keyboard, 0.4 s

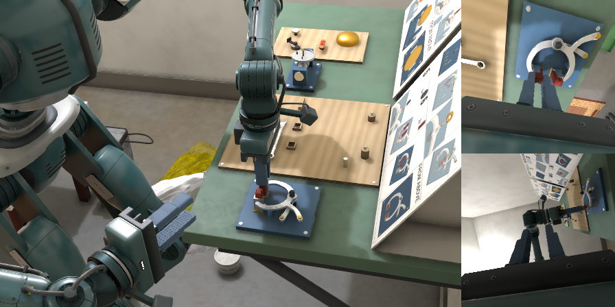R -116 647 662, 64 -1 77, 0 100 1, 25. L -1 800 901, 0 100 -2, -27 -2 -96, 13. Base. Camera 1641, -5 64 77, 100 8 0

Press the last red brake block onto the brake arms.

L> f12 s1 x13
